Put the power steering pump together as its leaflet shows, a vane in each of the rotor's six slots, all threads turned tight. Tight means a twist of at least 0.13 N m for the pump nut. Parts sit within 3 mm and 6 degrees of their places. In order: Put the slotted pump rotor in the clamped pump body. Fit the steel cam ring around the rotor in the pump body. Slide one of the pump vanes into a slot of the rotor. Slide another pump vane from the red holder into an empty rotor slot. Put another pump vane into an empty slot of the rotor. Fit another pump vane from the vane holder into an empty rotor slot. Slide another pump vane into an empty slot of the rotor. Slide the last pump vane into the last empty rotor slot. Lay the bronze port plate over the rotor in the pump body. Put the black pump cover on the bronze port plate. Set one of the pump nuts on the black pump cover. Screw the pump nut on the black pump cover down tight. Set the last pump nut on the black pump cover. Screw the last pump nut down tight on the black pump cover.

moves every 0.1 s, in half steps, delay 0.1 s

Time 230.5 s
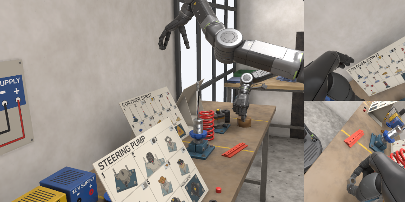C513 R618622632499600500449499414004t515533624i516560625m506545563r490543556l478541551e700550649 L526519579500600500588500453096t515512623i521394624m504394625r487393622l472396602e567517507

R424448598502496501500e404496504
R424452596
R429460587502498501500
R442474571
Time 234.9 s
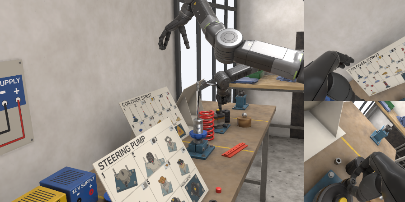C513 R595617663500600499536501593004t513532624i516559625m506545563r490543556l478541551e663544646 L526519579500600500588500453096t515512623i521394624m504394625r487393622l472396602e567517507

R500500497501544498500t501500500i500499500
R500498497t501499500i500501500
R500494497t501498500
R500492497500482500500t501498500i500501499
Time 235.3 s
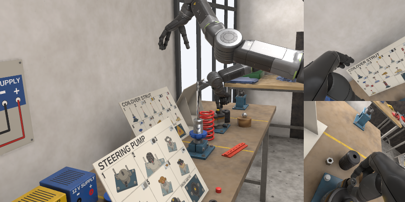C513 R595617663500600500560500580007t513531624i516561625m506545563r490543556l478541551e655546643 L526519579500600500588500453096t515512623i521394624m504394625r487393622l472396602e567517507

R500492497500452500500t501497500i500502500
R501496498500416500500t500497500i500503500
R503496497500390500500e587478530
R503496497500374500500t500499500m500500502r500499502l500499502
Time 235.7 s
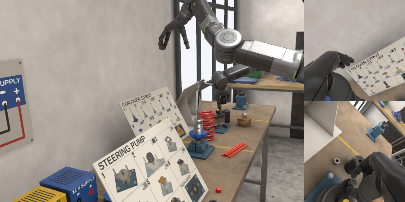C513 R594616663501600500516500599012t514528624i516564625m506545563r490543556l478541551e665544647 L526519579500600500588500453096t515512623i521394624m504394625r487393622l472396602e567517507

R503496497499366502500i500501500m500498506r501497503l501497503e610480523
R503498497499370502500t501500500i499501500m500499504r500499505l500498505
R503498497500380503500i499501500m500499507r500499503l500499503e589486508
R500496497500392503500r499501505l500500502
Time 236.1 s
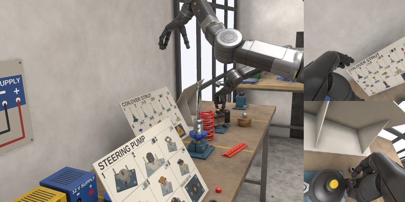C513 R595616663501600499444501583012t514527624i515565625m506544567r490541560l478539555e681541650 L526519579500600500588500453096t515512623i521394624m504394625r487393622l472396602e567517507

R500496497499408502500m500500505r500499505l501500502
R500496500499426502500r500499505e523490501
R500496500500436503500m500500502l501500502
R500496500500440503500m500500502l500500502
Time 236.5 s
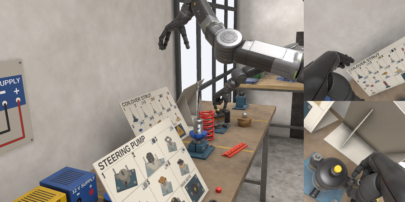C513 R595617663501600500406501533012t515527624i515566625m507543573r490540566l479539558e690538650 L525519579500600500588500453096t515512623i521394624m504394625r487393622l472396602e567517507

R501494498500440500500
R501496498500438500500
R500496497500438500500e494538498
R500498497500436500500
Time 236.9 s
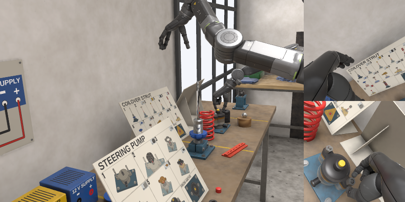C513 R595616663501600500400501499012t515527624i515566625m507543574r490540566l478539559e690540650 L526519579500600500588500453096t515512623i521394624m504394625r487393622l472396602e567517507

R501498496499430502500e475556495
R500498497500412503500e449568492
R503498497500398500500
R501498496500398500500
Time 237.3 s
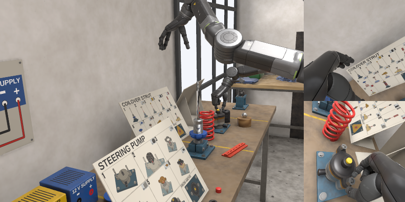C513 R595616663500600500418500443012t515527624i515566625m507543574r490540566l478539559e681553649 L526519579500600500588500453096t515512623i521394624m504394625r487393622l472396602e567517507

R501496496500408500500
R500494497500440500500
R500494497500472500500
hold
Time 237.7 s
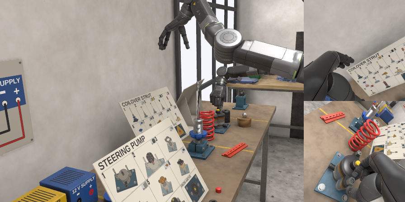C513 R594616663500600499450499413012t515527624i515566625m507543574r490540566l478539559e667555646 L525519579500600500588500453096t515512623i521394624m504394625r487393622l472396602e567517507

hold
hold
R503496497503488500500t501505500i501495500
R503496497503478500500
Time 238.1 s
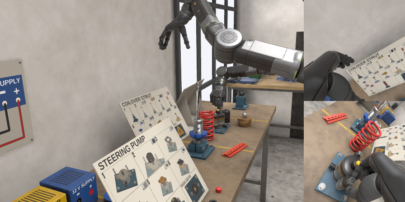C513 R595616663500600500451499413012t515528624i515566625m507543574r490540566l478539559e667555646 L526519579500600500588500453096t515512623i521394624m504394625r487393622l472396602e567517507

Ri500495500
Rt500504500i500496500
R504496498500502500500t500502499i500497499
R504496498500510500500t500508498i501491497m500500498r500501498l501500499
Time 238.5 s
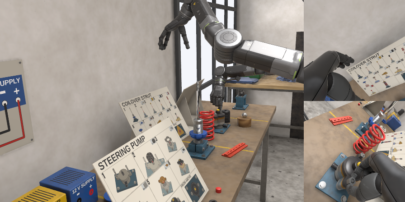C513 R595616663500600500459500409005t515532624i515562626m507543574r490540566l478539559e664555645 L526519579500600500588500453096t515512623i521394624m504394625r487393622l472396602e567517507

R501498498500538500500t501514495i503485494m500500497r500500497l501501497
R501498498500572500500t502515495i503483494
R503496500500596500500t502516495m500500497r500500497
R503496500502608501500t502515495m500500497r500500497l500500498e604476518
